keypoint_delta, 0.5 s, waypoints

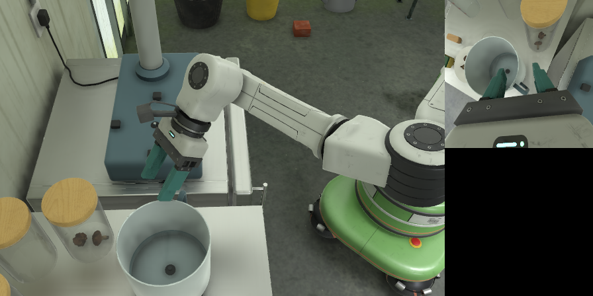R -116 654 436, -46 78 -42, -55 12 82, 56. Camera 1762, 1 78 62, 100 -1 0

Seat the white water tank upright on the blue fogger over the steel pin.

R466559470487503520514498481
